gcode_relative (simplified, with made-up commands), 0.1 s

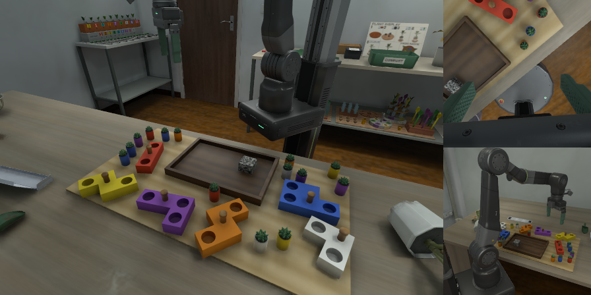R 507 4 322, 0 0 -100, 0 -100 0, 110. Base. Camera 715 707 454, -40 -74 -54, -88 48 0

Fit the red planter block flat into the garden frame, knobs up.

G91 G1 X8.1 Y4.3 Z7.4 A0.0 B0.1 C-0.5 S70.0
